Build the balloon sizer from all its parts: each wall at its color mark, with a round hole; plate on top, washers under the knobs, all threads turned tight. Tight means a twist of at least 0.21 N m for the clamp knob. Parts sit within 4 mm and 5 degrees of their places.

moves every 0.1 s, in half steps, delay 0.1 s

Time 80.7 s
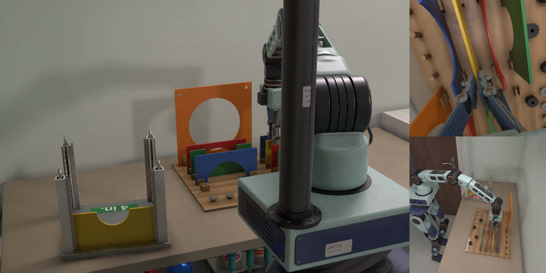C520 R550653655502600499532499405004e551549574

hold
hold
R500476500
R498450499
R495420493500494500500e508450484
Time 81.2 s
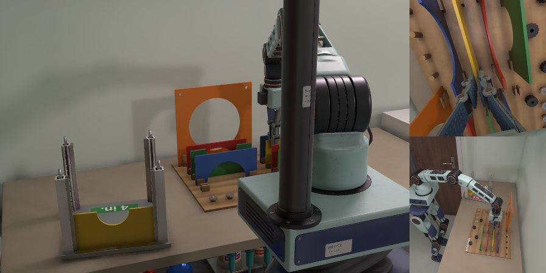C520 R550651655502600499532499405004e551548573

R488404483500484500500
R478396469500472500500
R463400453498462499500
R451410437498454499500
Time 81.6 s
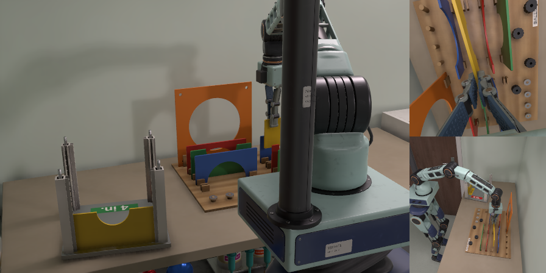C520 R547632652501600500543500410004e552533568

R444420429498450499500
R438432422498444499500
R436442419498442499500
R433450415498440499500
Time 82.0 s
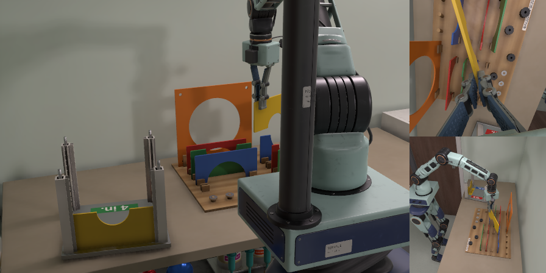C520 R535614637501600501573500432004e550513555

R430456411498436499500
R430464411498436499500
R433468415498438499500
R431472414497438501500
